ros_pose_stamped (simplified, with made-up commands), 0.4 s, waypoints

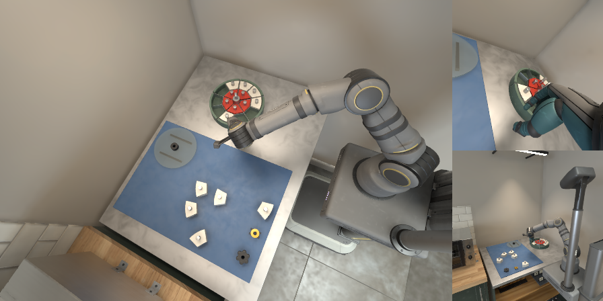R 582 37 96, 6 4 -100, 55 -84 0, 16, tips 13 19 105, 13 59 106, 6 36 62. Base. Camera 374 345 855, 24 -28 -93, -90 -43 -10
pose: {position: {x: 0.5820, y: 0.0372, z: 0.0958}, orientation: {x: -0.958, y: -0.285, z: -0.036, w: 0.012}}
gripper: {position: 0.0164}
thumb: {thumb_x: 0.0128, thumb_y: 0.0188, thumb_z: 0.1051}
index: {index_x: 0.0128, index_y: 0.0594, index_z: 0.1056}
middle: {middle_x: 0.0056, middle_y: 0.0363, middle_z: 0.0622}
base: {forward: 0.0000, left: 0.0000, turn_left: 0.000}

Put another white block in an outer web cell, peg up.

pose: {position: {x: 0.6030, y: 0.2167, z: 0.0995}, orientation: {x: -0.938, y: -0.338, z: -0.076, w: 0.027}}
gripper: {position: 0.0166}
thumb: {thumb_x: 0.0130, thumb_y: 0.0192, thumb_z: 0.1051}
index: {index_x: 0.0128, index_y: 0.0593, index_z: 0.1056}
middle: {middle_x: 0.0055, middle_y: 0.0362, middle_z: 0.0626}
base: {forward: 0.0000, left: 0.0001, turn_left: 0.000}
